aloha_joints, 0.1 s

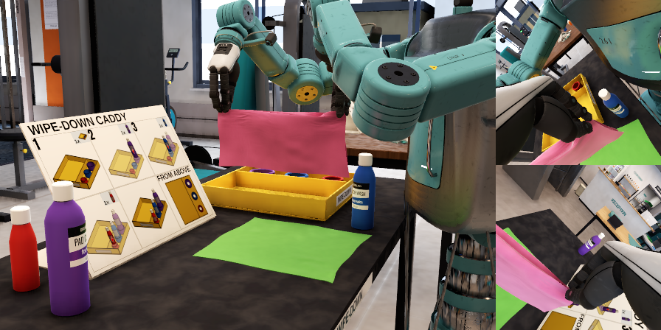R joints 80 10 -41 76 68 -91 -17, 567 -14 276, 0 2 -100, 38 93 2, 1, tips 14 31 124, 17 46 124, 5 48 124. L joints 80 32 -52 122 105 -87 -20, 333 52 276, 0 -1 -100, 31 95 -1, 0, tips 17 -33 125, 25 -46 124, 3 -48 126. Torso joints 289. Base. Camera 557 1143 384, -3 -98 -20, -100 3 0
[1.399, 0.560, -0.903, 2.124, 1.837, -1.516, -0.342, 0.00, 0.017, -0.033, 0.125, 0.025, -0.046, 0.124, 0.003, -0.048, 0.126, 1.404, 0.167, -0.712, 1.321, 1.192, -1.580, -0.294, 0.01, 0.014, 0.031, 0.124, 0.017, 0.046, 0.124, 0.005, 0.048, 0.124, 0.289, 0.000, 0.000, 0.000]

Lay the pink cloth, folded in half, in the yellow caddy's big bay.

[1.397, 0.564, -0.901, 2.125, 1.839, -1.516, -0.345, 0.01, 0.017, -0.052, 0.118, 0.019, -0.035, 0.119, 0.005, -0.041, 0.122, 1.406, 0.163, -0.714, 1.317, 1.191, -1.580, -0.294, 0.00, 0.017, 0.050, 0.118, 0.020, 0.035, 0.119, 0.005, 0.045, 0.122, 0.289, -0.006, -0.024, 0.008]
